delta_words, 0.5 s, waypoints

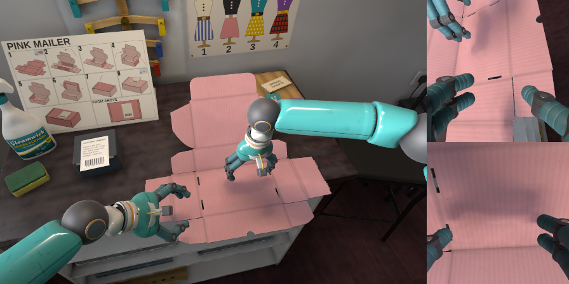R 109 606 423, -1 100 8, -98 0 -17, 93, tips 0 -59 146, 12 50 146, -12 52 147. L -65 576 289, 61 66 43, 11 47 -87, 51, tips 0 35 145, 12 -33 146, -12 -33 147. Base. Camera 662, 1 75 66, 100 -1 0

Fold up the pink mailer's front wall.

R down 24 away 11 tipnear 5 tipright 1 close 24t500514500i500492500m500489500 L right 58 down 27 near 42 tipaway 11 cw 8 tipleft 6 close 1t500500500i500501500m500500500
